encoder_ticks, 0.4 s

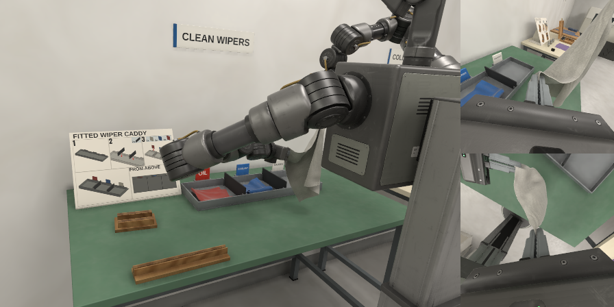R joints 129 14 -108 115 -65 35 144, 421 -88 401, -7 0 -100, 74 -67 -5, 2. L joints 48 45 -73 121 -13 -13 59, 486 32 253, 38 -89 -25, -92 -39 -1, 2. Torso joints 844. Base. Camera -480 739 583, 86 -42 -28, -42 -91 6
3520,2202,819,3356,1307,2447,3692,2,2593,2554,1220,3428,1900,1902,2723,2,844,0,0,2048

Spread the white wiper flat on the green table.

3509,2230,814,3455,1352,2416,3555,0,2872,2560,1169,3553,1531,1898,3038,0,845,0,0,2048
